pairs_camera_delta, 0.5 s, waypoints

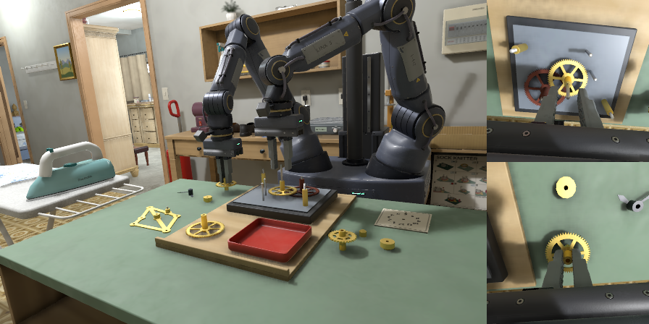R -53 50 1007, 8 97 22, -84 -5 54, 11. L 93 6 831, 8 97 22, -84 -5 53, 26. Base. Camera 311, -8 -97 -22

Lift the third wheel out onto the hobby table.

R: position x=+0 y=+8 z=+1 rotation rx=-0.1 ry=+0.0 rz=+0.0 grip=-11 | L: position x=+4 y=+45 z=+10 rotation rx=+0.0 ry=-0.1 rz=+0.1 | base forward=+0 left=+0 turn_left=+0.0
